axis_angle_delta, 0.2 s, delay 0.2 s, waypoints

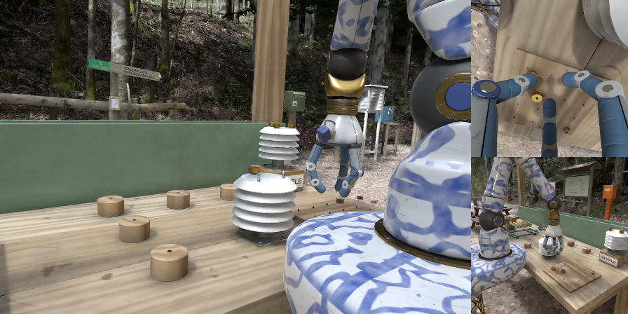R 326 -129 102, 0 0 -100, 98 -18 0, 36, tips 0 -26 146, 22 13 147, -22 13 146. Camera -109 438 266, 80 -57 -16, -58 -82 4

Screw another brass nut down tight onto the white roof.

position: -1.7 -2.5 -3.5; rotation: -0.01 0.01 1.00 35.9; gripper: 3.5; thumb: 0.0 0.0 0.0; index: 0.0 0.0 0.0; middle: 0.0 0.0 0.0
